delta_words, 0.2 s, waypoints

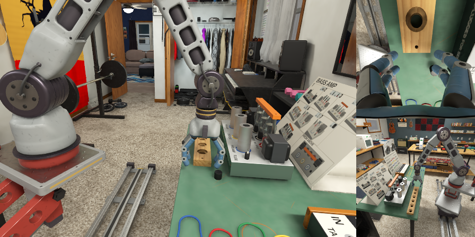R 80 355 593, -3 100 1, 99 3 -10, 75, tips 18 -44 147, 18 47 147, -18 46 146, -18 -47 147. Camera 391, 0 34 94, 100 -1 0

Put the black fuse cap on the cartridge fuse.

R right 6 up 19 near 32 cw 13 tipleft 1 close 25t500508500i500481500m500481500r500519500
